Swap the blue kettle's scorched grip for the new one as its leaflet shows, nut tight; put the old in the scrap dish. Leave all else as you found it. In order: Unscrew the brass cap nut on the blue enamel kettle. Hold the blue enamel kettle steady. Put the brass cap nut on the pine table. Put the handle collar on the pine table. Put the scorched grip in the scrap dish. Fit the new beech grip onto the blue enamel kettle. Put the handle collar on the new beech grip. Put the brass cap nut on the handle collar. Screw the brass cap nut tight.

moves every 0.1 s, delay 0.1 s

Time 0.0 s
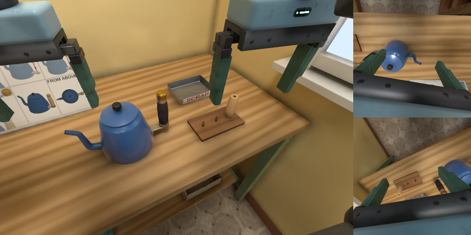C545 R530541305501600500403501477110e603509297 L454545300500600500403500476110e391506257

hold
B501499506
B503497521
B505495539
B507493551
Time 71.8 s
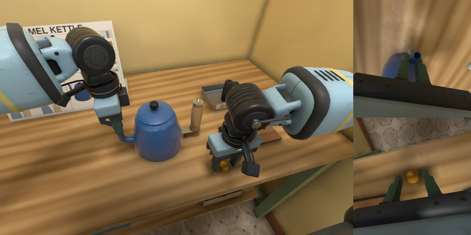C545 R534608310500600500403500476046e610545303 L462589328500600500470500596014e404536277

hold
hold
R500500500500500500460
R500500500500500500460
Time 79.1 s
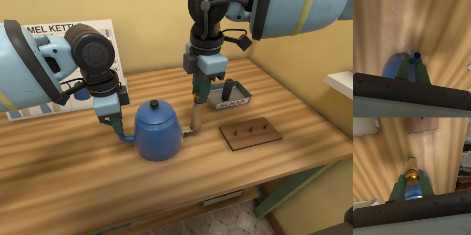C545 R517571341500600500523500403029e585510306 L462588328500600500470500596014e404535277

hold
R500500500500502501500
hold
R500500500500500500500
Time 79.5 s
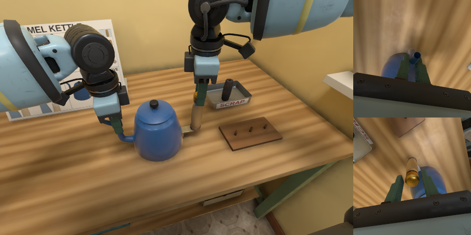C545 R517572341500600500494500400040e584509305 L462588328500600500470500596014e404535277

hold
hold
R500500500500477500500
R500500500500455500500
R500500500500446500500e503508503
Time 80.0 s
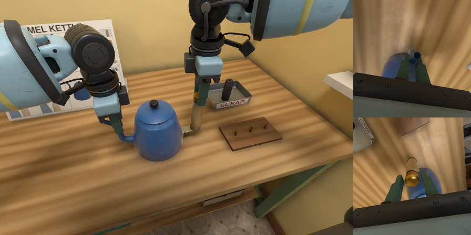C545 R517572341500600500517500401040e585510306 L462588328500600500470500596014e404535277

R499500500501446500500
R499500500501445500500
R500500500500445500500
R500500500500446500500e501506502
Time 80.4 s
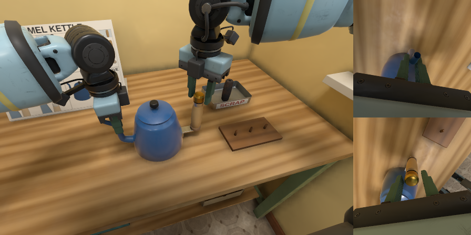C545 R517572341500600500583500445040e586514307 L462588328500600500470500596014e404535277

R500500500500446500500
R500500500501445500500
R500500500501446500500
R499500499500446500500
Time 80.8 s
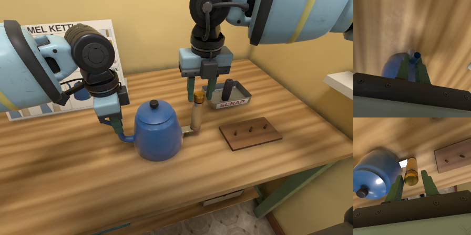C545 R517572341500600500597500522040e586517308 L462588328500600500470500596014e404535277

R499500500500445500500e499505502
R500500500500445500500
R500499500501446500500
R500500500501445500500
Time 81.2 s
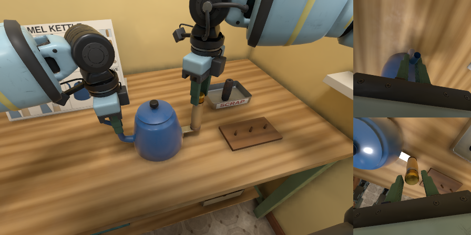C545 R517571341500600500551500586040e587520309 L462588328500600500470500596014e404535277

R500500500500445500500e499505502
R500500500500446500500
R499500500500446500500
R500500500500445500500
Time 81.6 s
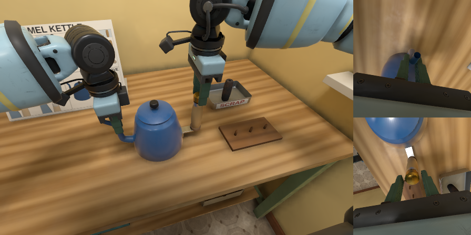C545 R517572341500600500472500596040e587523310 L462588328500600500470500596014e404535277

R500500500501445500500e499502501
R500500500501445500500
R499499500500446500500
R500500500500446500500
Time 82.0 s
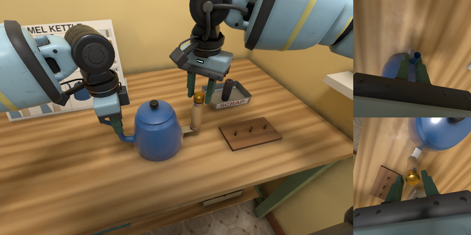C545 R517571341500600500411500545040e587525311 L462588328500600500470500596014e404535277

R500500499500445500500
R500500499500445500500e499503501
R500500500501446500500
R500500500501446500500
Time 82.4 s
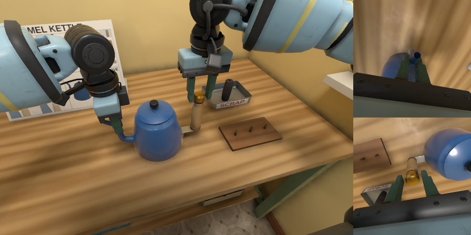C545 R517571341500600500406500467040e587528311 L462588328500600500470500596014e404535277

R500500500500449500500
R499500500500468500500
R499500500500488500500
R500500500
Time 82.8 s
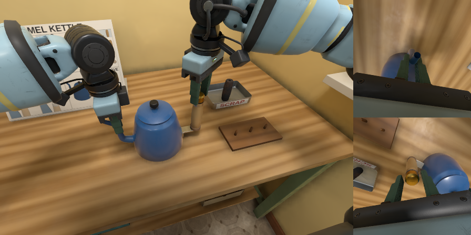C545 R517571341500600500440500420040e587530312 L462588328500600500470500596014e404535277

R500500500500500500460
hold
hold
R500500500
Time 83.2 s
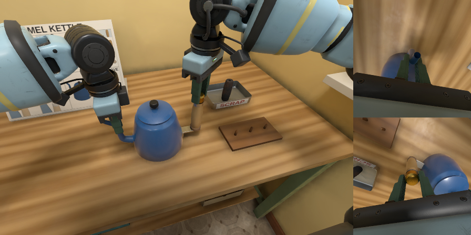C545 R517571341500600500441500420029e587530312 L462588328500600500470500596014e404535277

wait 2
R500500500500523500500e500494499
R500500500500546500500
R500500500500554500500
R500500500500554500500
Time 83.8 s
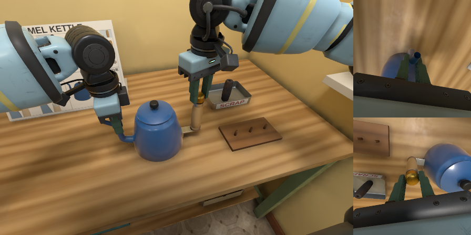C545 R517572341500600500412500452029e587529311 L462588328500600500470500596014e404535277

R500500500499555500500e499494499
R501500500499555500500
R501500501499555500500
R501500501499555500500e501493498
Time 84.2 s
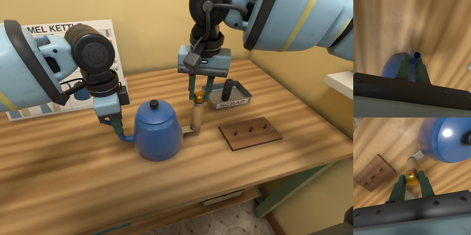C545 R517571341500600500405500530029e587526311 L462588328500600500470500596014e404535277

R501500500500555500500
R501500500500554500500
R501500500499554500500
R502500500499555500500e501494498
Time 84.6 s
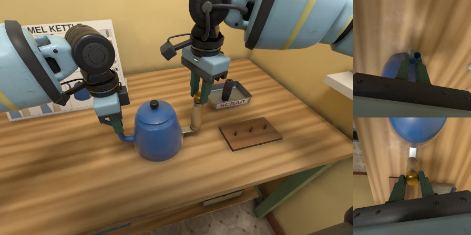C545 R517571341500600500456500590029e587524310 L462588328500600500471500596014e404535277

R502500500499555500500
R502500500499555500500
R502500500499555500500e499492498
R502500500499555500500
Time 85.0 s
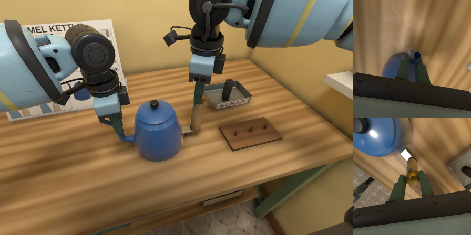C545 R517571341499600501536500593029e587522310 L462588328500600500471500596014e404535277

R502500500499555500500
R502500500499555500500
R501500499499555500500e498492498
R501500499499554500500
